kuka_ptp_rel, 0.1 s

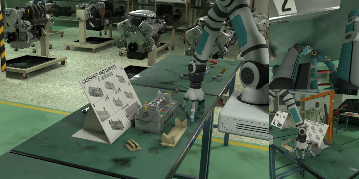R joints 39 27 129 0 24 111, 369 -247 18, 0 0 -100, -86 -50 0, 26, tips 0 -21 147, 113 -37 129, 12 17 147, -13 17 147, -113 -37 129. Torso joints 658. Base. Camera -54 1502 674, 38 -88 -29, -92 -40 3

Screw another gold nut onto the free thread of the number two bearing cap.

GRIP(26.3)
